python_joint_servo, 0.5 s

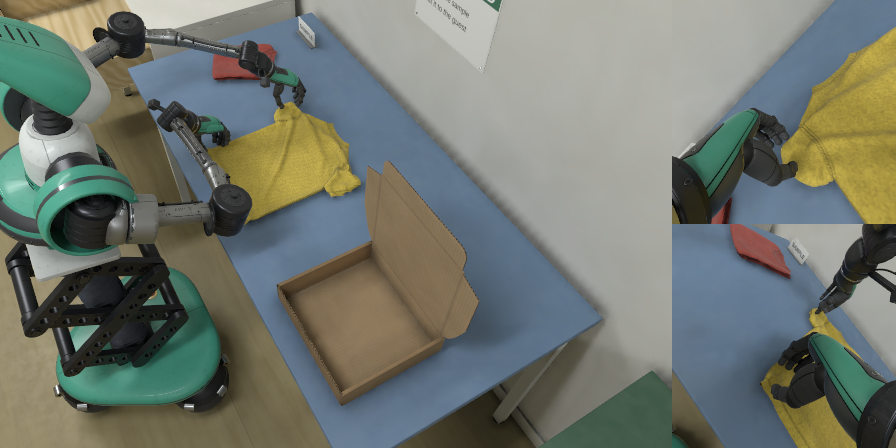R joints 76 10 -85 108 31 -86 72, 415 143 36, 1 1 -100, 92 39 1, 31, tips 14 24 125, 21 70 125, 4 70 125, -13 71 122, -28 73 109. L joints 100 36 -104 68 76 -42 31, 703 190 36, 1 -1 -100, -98 18 -1, 36, tips 15 -22 124, 21 -73 125, 4 -72 125, -12 -73 122, -28 -74 109. Torso joints 200. Base. Camera 133 -1047 1194, 31 52 -80, 86 -50 1
right.servo_j([1.325, 0.169, -1.484, 1.889, 0.548, -1.494, 1.251])
right.gripper.move(0.031)
right.move_thumb(0.014, 0.024, 0.125)
right.move_index(0.021, 0.070, 0.125)
right.move_middle(0.004, 0.070, 0.125)
right.move_ring(-0.013, 0.071, 0.122)
right.move_little(-0.028, 0.073, 0.109)
left.servo_j([1.740, 0.626, -1.820, 1.190, 1.334, -0.732, 0.547])
left.gripper.move(0.036)
left.move_thumb(0.015, -0.022, 0.124)
left.move_index(0.021, -0.073, 0.125)
left.move_middle(0.004, -0.072, 0.125)
left.move_ring(-0.012, -0.073, 0.122)
left.move_little(-0.028, -0.074, 0.109)
torso.move(0.200)
base.move(0.000, 0.000, 0.000)

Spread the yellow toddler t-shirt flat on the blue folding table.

right.servo_j([1.305, 0.163, -1.503, 1.873, 0.516, -1.488, 1.272])
right.move_thumb(0.015, 0.024, 0.125)
right.move_index(0.021, 0.070, 0.126)
right.move_middle(0.004, 0.070, 0.126)
left.servo_j([1.719, 0.619, -1.821, 1.176, 1.321, -0.714, 0.551])
left.move_thumb(0.015, -0.021, 0.124)
left.move_middle(0.004, -0.073, 0.125)
